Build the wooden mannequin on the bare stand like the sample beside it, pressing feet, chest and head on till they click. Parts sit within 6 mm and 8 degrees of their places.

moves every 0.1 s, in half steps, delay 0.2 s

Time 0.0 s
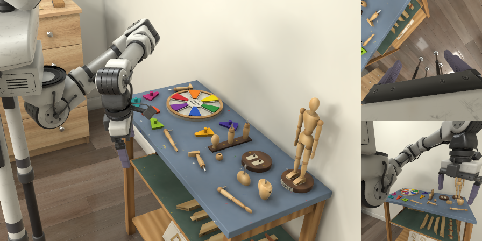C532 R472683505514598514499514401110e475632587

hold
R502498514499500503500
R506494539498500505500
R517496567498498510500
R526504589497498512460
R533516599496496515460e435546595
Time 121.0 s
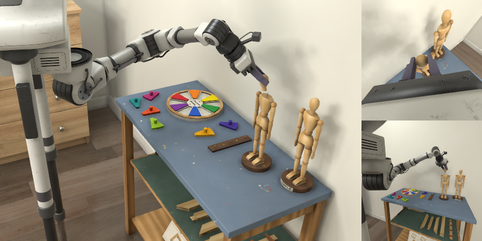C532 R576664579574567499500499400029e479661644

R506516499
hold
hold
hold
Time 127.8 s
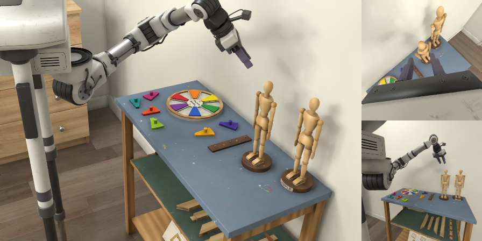C532 R560648579564577501500501400041e477649643

done
